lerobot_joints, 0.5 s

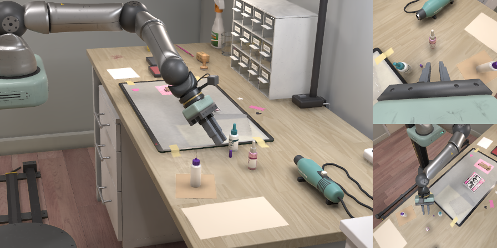R joints -4 89 -78 94 -54 -52 -68, 563 -465 63, 46 -46 -76, -64 -77 8, 20. Torso joints 515. Camera 18 -1928 742, 27 89 -38, 96 -28 2
{"j1.pos": -4.0, "j2.pos": 89.2, "j3.pos": -77.9, "j4.pos": 94.1, "j5.pos": -54.2, "j6.pos": -52.3, "j7.pos": -67.6, "grip.pos": 18, "t1.pos": 515.4}

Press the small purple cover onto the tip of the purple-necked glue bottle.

{"j1.pos": 1.2, "j2.pos": 87.4, "j3.pos": -78.3, "j4.pos": 83.1, "j5.pos": -66.1, "j6.pos": -64.8, "j7.pos": -67.1, "grip.pos": 18, "t1.pos": 515.4}
